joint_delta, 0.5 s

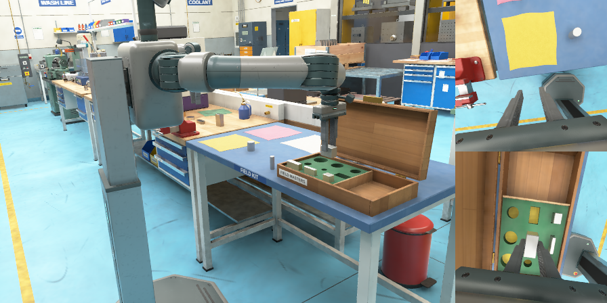R joints 90 46 -99 97 88 -80 -46, 630 -285 139, 0 0 -100, -99 -13 0, 30. L joints 100 89 -91 137 -84 96 -123, 361 439 248, 0 0 -100, 15 -99 0, 41. Torso joints 799. Base. Camera -264 -1387 566, 38 88 -30, 91 -41 -5

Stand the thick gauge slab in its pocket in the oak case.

R462547496445484534398490 L497501497500496497499500 T502
